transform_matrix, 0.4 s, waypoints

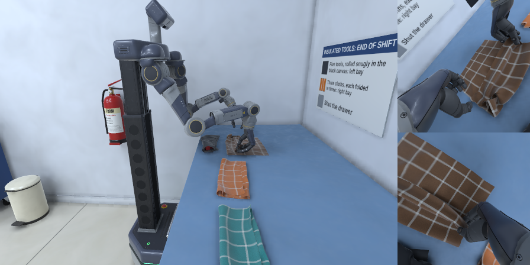R 470 -83 847, -66 10 -74, 75 0 -67, 0, tips 17 40 124, 22 52 126, 4 48 126, -13 47 122, -27 49 109. L 479 168 904, -4 -4 -100, -90 43 2, 36, tips 15 -22 124, 21 -72 125, 4 -72 125, -13 -73 121, -28 -74 109. Base. Camera 389 -1168 1282, -12 95 -30, 99 11 -4
right matrix: 0.067 0.745 -0.663 0.470 0.995 0.002 0.103 -0.083 0.078 -0.667 -0.741 0.847; gripper: 0.000; thumb: 0.017 0.040 0.124; index: 0.022 0.052 0.126; middle: 0.004 0.048 0.126; ring: -0.013 0.047 0.122; little: -0.027 0.049 0.109
left matrix: -0.427 -0.903 -0.040 0.479 -0.903 0.428 -0.043 0.168 0.056 0.017 -0.998 0.904; gripper: 0.036; thumb: 0.015 -0.022 0.124; index: 0.021 -0.072 0.125; middle: 0.004 -0.072 0.125; ring: -0.013 -0.073 0.121; little: -0.028 -0.074 0.109
base: 0.000 0.000 0.000

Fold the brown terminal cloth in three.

right matrix: 0.067 0.745 -0.663 0.469 0.995 0.002 0.103 -0.082 0.078 -0.667 -0.741 0.847; thumb: 0.017 0.054 0.119; index: 0.020 0.041 0.122; middle: 0.005 0.043 0.123
left matrix: -0.186 -0.976 -0.113 0.478 -0.980 0.192 -0.051 0.161 0.072 0.101 -0.992 0.906; gripper: 0.035; index: 0.021 -0.071 0.125; middle: 0.004 -0.071 0.125; ring: -0.013 -0.072 0.121
